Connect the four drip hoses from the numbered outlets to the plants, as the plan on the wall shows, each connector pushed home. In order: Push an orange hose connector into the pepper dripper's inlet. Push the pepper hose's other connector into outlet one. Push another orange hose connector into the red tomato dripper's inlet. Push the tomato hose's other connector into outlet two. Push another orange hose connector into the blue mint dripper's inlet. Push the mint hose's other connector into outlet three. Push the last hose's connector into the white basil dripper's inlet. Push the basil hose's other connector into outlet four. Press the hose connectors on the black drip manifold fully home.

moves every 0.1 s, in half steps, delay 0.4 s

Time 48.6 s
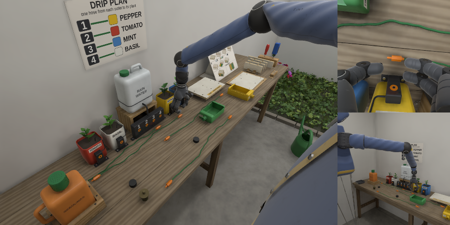C538 R519690502500600500435500424040t500468659i515530660m485530660e596540457

R497534495514502490500e457548484
R502524494e489546490
R516510490503496499500
R526500483500492500500
R534496480500488500500
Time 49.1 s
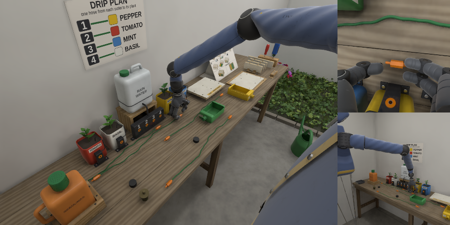C538 R518701502513598514434519427040t500468659i515530660m485530660e586546454

R537498478502484501500
R534498480502482501500e542502507
R531498483500484500500e541514505
R518498489e525518502
Ri500501500e509514499
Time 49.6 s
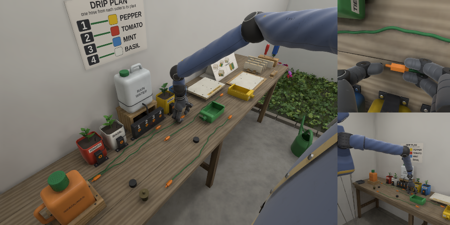C538 R523703499512598516439520423039t500468659i515530660m485530660e590549454

hold
Rm500501500
Ri500501501
R501492498
R501474498501498498500
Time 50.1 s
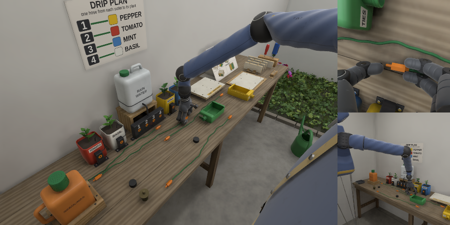C538 R528703496511598518447521418040t500468659i515530660m485530660e600550456

R497452495
R487426489500502500500
R475412481i500499500
R452418467501506498500e468464500
R433438455499510497500e445476495
